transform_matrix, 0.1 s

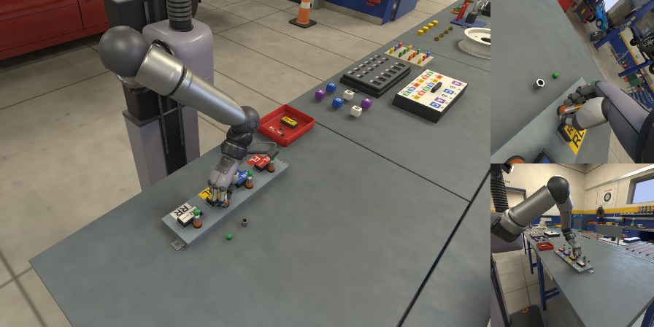R 428 -190 889, 0 0 -100, 19 -98 0, 14, tips 13 26 104, 20 52 105, 5 52 106, -8 35 49. Base. Camera 830 -577 1524, -49 55 -68, 72 69 4
matrix: 0.981 0.192 0.000 0.428 0.192 -0.981 0.000 -0.190 0.000 0.000 -1.000 0.889; gripper: 0.014; thumb: 0.013 0.026 0.104; index: 0.020 0.052 0.105; middle: 0.005 0.052 0.106; ring: -0.008 0.035 0.049
base: 0.000 0.000 0.000

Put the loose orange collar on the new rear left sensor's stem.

matrix: 0.981 0.192 0.000 0.427 0.192 -0.981 0.000 -0.190 0.000 0.000 -1.000 0.890; gripper: 0.022; thumb: 0.013 0.020 0.104; index: 0.020 0.058 0.105; middle: 0.005 0.058 0.106; ring: -0.008 0.034 0.049
